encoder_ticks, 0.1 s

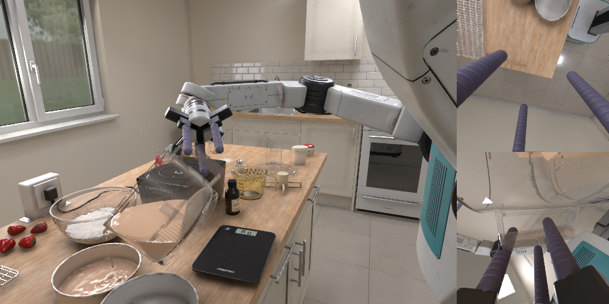R joints 103 27 83 83 13 -82 31, 535 113 1220, -52 78 -35, 20 -28 -94, 52. L joints 149 27 -9 43 36 -126 -43, 621 557 1336, 4 -15 -99, -89 -45 4, 116. Torso joints 766. Camera 253 599 1388, 41 -87 -27, -91 -42 -2
3221,2357,2992,2995,2200,1110,2405,52,3739,2361,1946,2534,2452,612,1558,116,766

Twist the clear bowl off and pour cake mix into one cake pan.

3214,2374,3009,3022,2165,1131,2372,47,3740,2361,1945,2536,2451,614,1556,116,767
